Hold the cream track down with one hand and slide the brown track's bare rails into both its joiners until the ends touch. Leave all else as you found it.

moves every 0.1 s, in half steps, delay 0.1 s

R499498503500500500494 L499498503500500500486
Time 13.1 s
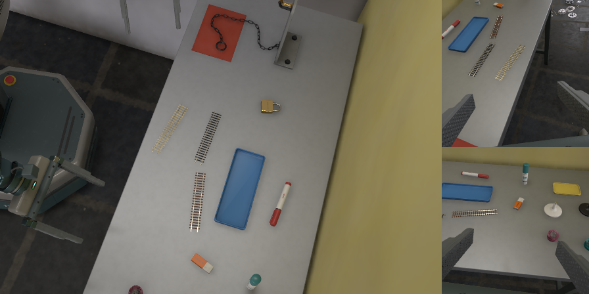C566 R451810342574566484471509405128e337810319 L480820477514566426401505485128e453834586

R511502506 L500502491
R532508514500498504488 L506506473503498503471
R561518523498496510500 L511514447506496504500
R589526533497494512487 L520522421511494506470
R608536537498492514500 L525532404515492509500
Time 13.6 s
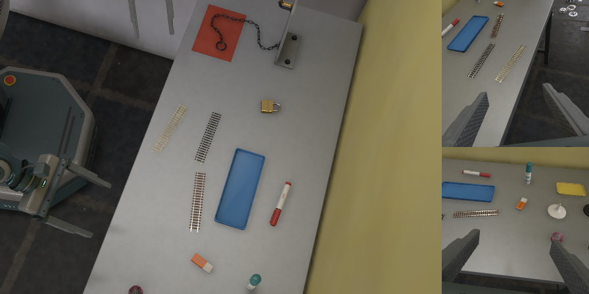C566 R459813344571568484472507404097e342798316 L482822470514569429401503484056e457833579

R617540542498492516488 L528534396517490508471
R620544543499492518500e630290521 L527538394518488507500
R623548546498490521496e654314541 L527538394518488507490
R625556550499490522500e671352555 L525542395518488507500
R627562551499488522500 L525548395521488508500
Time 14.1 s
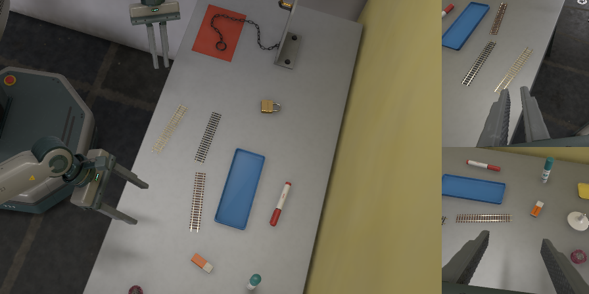C566 R482822352562577487476503403081e366759320 L488830449514578439403500477017e465829556

R627570551501488522500 L526552396521488508500
R625576550502488523500 L525558399523488507500
R618586548502488523500 L524564406523488507500
R608596546502488525500e665512580 L522572411524488505500
R592602540503488523500 L520578426524488505500
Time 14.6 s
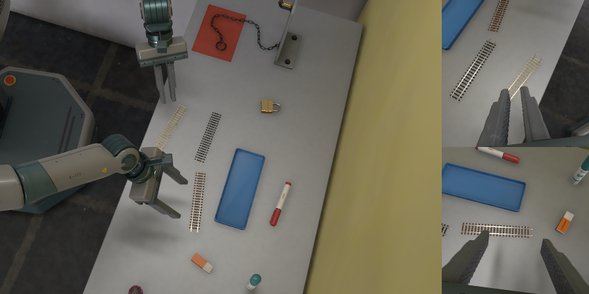C566 R506838360548587491484500401081e400747335 L493842429513587453405498470017e468824533

R572606534503490523500 L513582442521488504500
R548598525504490518500 L509578461519490504500
R525584517503492516500 L504566479514492502500e485514452
R511558510 L501546493512494501500
hold
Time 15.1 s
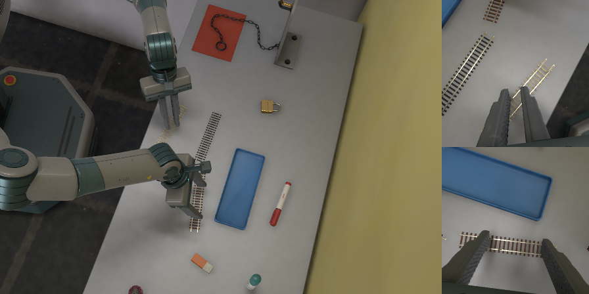C566 R517857364537593496489500401081e418756344 L495857420513593465407499464017e466825520

hold
R497502503500500500500 L499502503
hold
hold
R498498501
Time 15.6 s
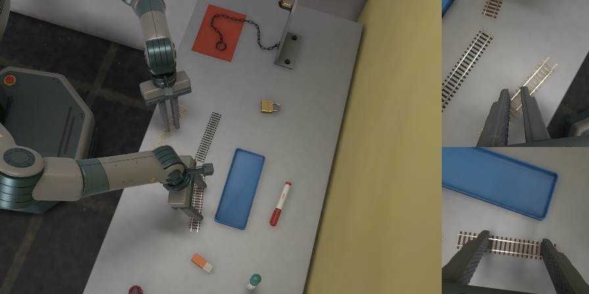C566 R517859365536593496490500401081e419757344 L496858420513593467407500463017e465825519

hold
hold
L495496504
hold
hold
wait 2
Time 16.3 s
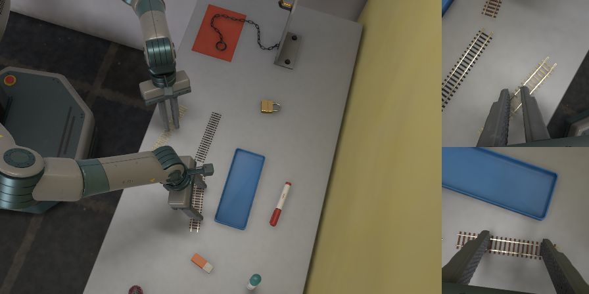C566 R517858364536593496490500401081e419757344 L495858420513593467407500463017e465825520

L498504501
L500514500
L499522498498500501500
L500522500
L498520501
L499518503
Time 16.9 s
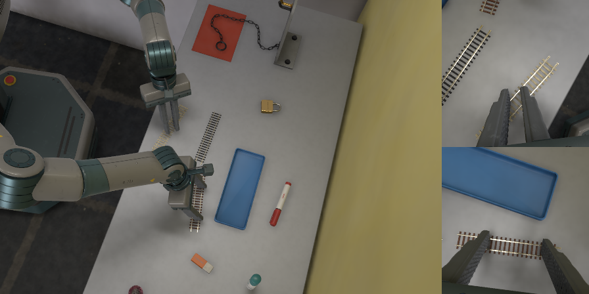C566 R517858364536593496490500401081e419757344 L495862420513593466407500463017e465827520

L499516503
L499516503
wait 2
R501500502
R501510502 L499518503
R501520502499498503500 L499520503
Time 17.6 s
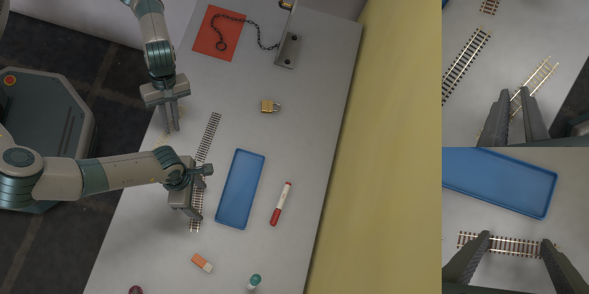C566 R517858365536593496490500401081e420757344 L495862420514593466407500463017e465827520

R501528502
R501528502
R497522503500500500500e510504509
R493516503500502500500e508500508
R481516506500504500500e502496504
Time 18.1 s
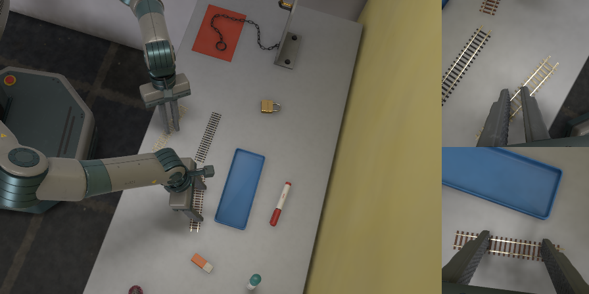C566 R517862365536593497491500400080e421759345 L495862420514593466407500463017e464828520

R466516508499508503500
R444516512500514504500
R424516516501518506500 L499522503
R408516519501522506500
R401516520501522508500
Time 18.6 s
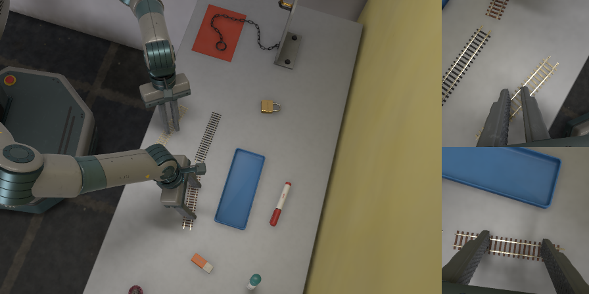C566 R510862367536593494483500401081e418754344 L495862420514593465407500463017e465828520

R400516520501522508500
R400516520501522508500
R401516520501522508500e473492484
R401516520501522508500
R401516520501522508500
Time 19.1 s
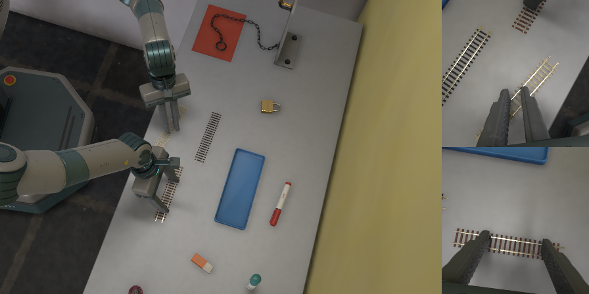C566 R492862371533594489469500405081e411749341 L495862420514593465407500463017e465828520

R402516521501522508500
R409516521503522507500
R418516521502520505500
R438512523502516505500
R457508526
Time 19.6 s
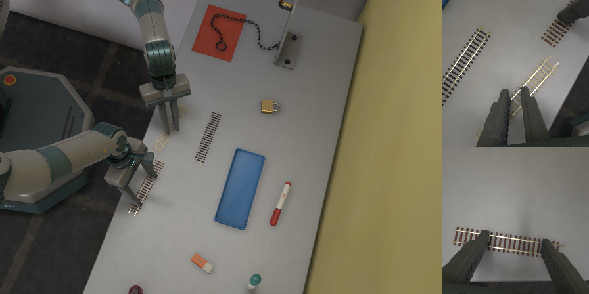C566 R476862375530594486456500410081e406747338 L495862420514593465407500463017e465828520

R475508522e511504506
R488508518e513506505
Re511506504
hold
hold
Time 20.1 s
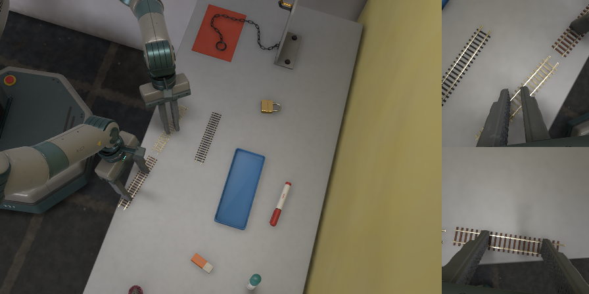C566 R472862378528595485453500412081e407747339 L495862420514593466407500463017e465828520

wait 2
R496506506
R495506509501502502500
R497506512
R499506513
R501506513
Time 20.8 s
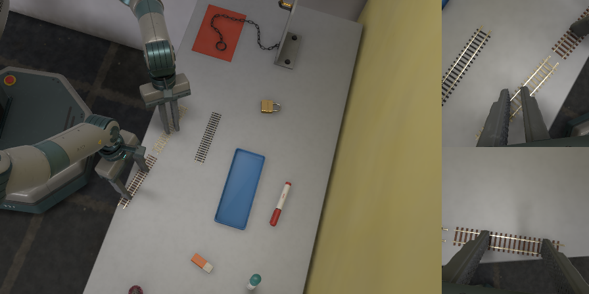C566 R472862379527595485453500412081e408747340 L495862420514593466407500463017e465828520

R503506512
hold
hold
hold
hold
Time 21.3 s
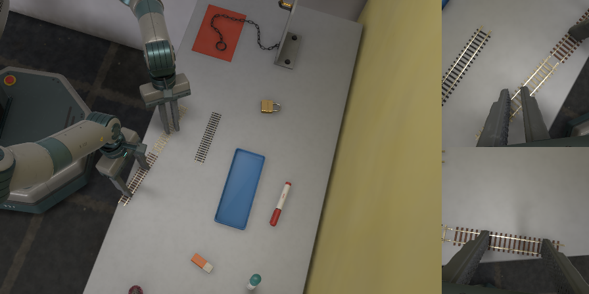C566 R473862380527595485452500412081e409746341 L495862420514593465407500463017e465828520

R502506504500498500500
R504506505
R505506507
R505506507
R506506508
hold
R504510509
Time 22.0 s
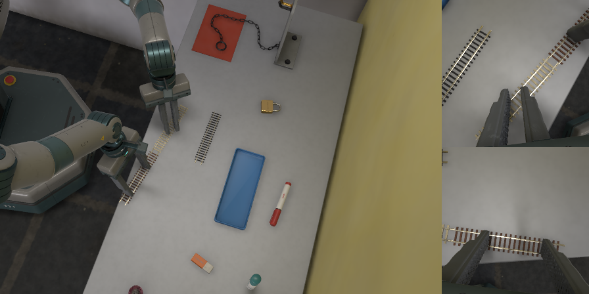C566 R473862381527595485453500412080e410746341 L495862420514593465407500463017e465828520

R504514509
R505518511
R506522513 L496522502
R507524516
R508524518
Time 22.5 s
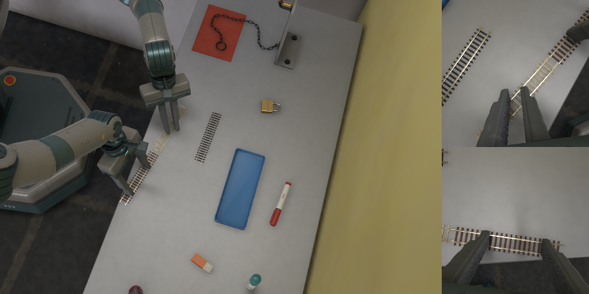C566 R473862381528595485453499412079e411746342 L495862420514593466407501463017e465828520

R512524521
R512524523
hold
R509524520
R505524511
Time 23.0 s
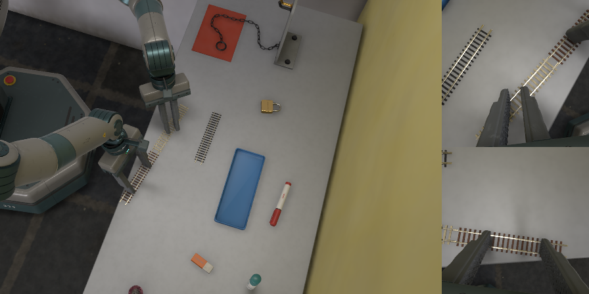C566 R475862383528595485453500412081e413746344 L496862420515593466407501463018e465828520

hold
hold
R499514498 L496522500
R496506491e490510487
R494504487
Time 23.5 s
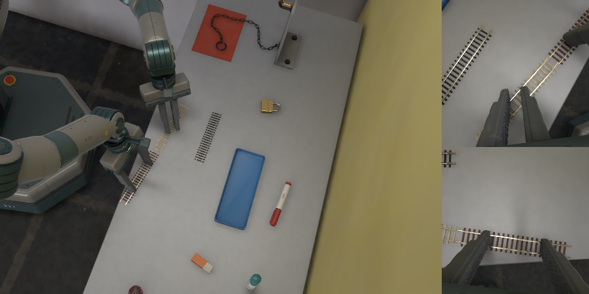C566 R475862384528595486453500412079e412746343 L496862420515593466407501463018e465828520

R493504484
R494506492 L496520502
R497506497 L496520500
R500506504 L496520500501500502500
R501506506
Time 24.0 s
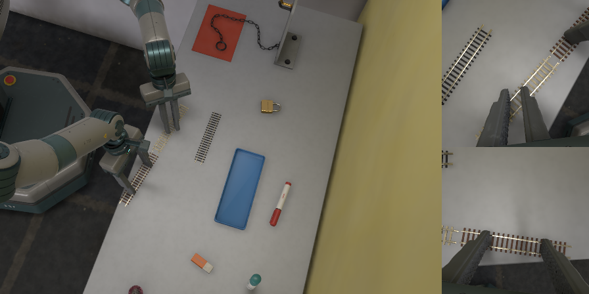C566 R474862382528595485453500412080e411747342 L496862420514593466407501463018e465827520

R501506506
R501506508
hold
hold
L497522499
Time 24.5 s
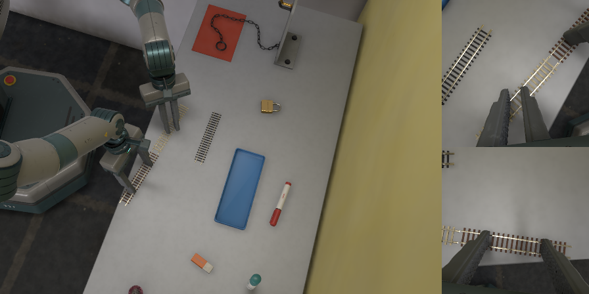C566 R475862383527595485453500412080e412746343 L496862420515593466407501463018e465827520

R499506503
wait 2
R499506503
R500506504
R501506506
R501506508
R501506508
hold
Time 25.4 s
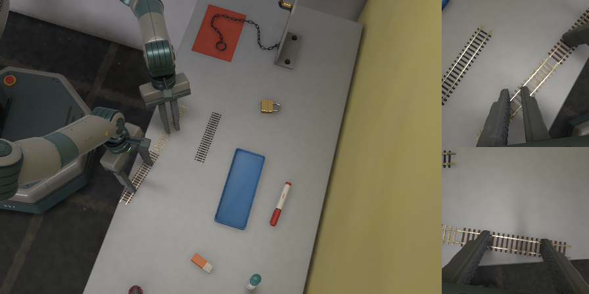C566 R475862384527595485453500412080e412746343 L496862420515593466407501463018e465827520

R501506506
R501506506
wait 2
R501510506
R501514508
R502518510
R503522512
